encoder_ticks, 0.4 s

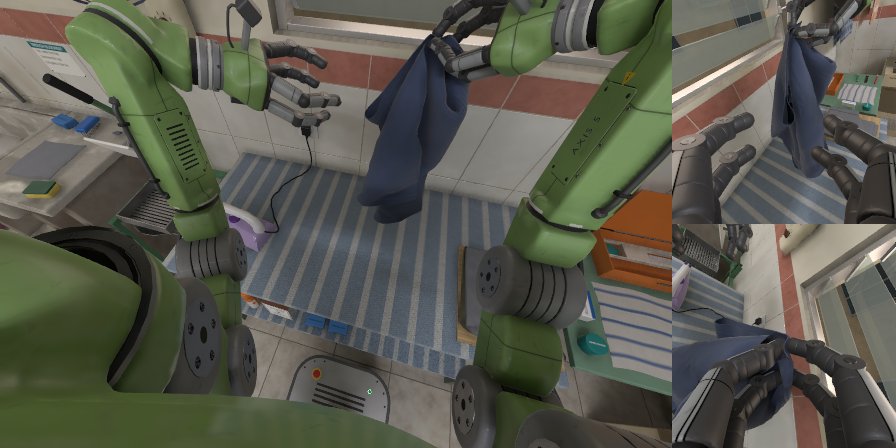R joints -1 18 85 59 92 -130 66, 563 -20 1467, 58 69 -44, 65 -7 75, 0, tips 17 -4 146, 18 10 145, -18 9 148, -18 -7 147. L joints 29 -1 83 77 127 -137 108, 492 158 1412, 55 -75 -36, -84 -51 -20, 67, tips 18 46 147, 18 -37 147, -18 -37 147, -18 37 147. Torso joints 798. Base. Camera 102 20 1633, 53 15 -83, 27 -96 0
2040,2253,3021,2716,3093,565,2804,0,17,-4,146,18,10,145,-18,9,148,-18,-7,147,2376,2041,2993,2927,3497,492,3273,67,18,46,147,18,-37,147,-18,-37,147,-18,37,147,798,0,0,2048

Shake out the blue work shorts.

2041,2253,3021,2717,3094,565,2804,0,18,25,126,18,-29,118,-18,-36,113,-18,35,115,2354,2035,2970,2940,3456,515,3244,35,18,28,147,18,-22,147,-18,-22,147,-18,22,147,798,0,0,2048
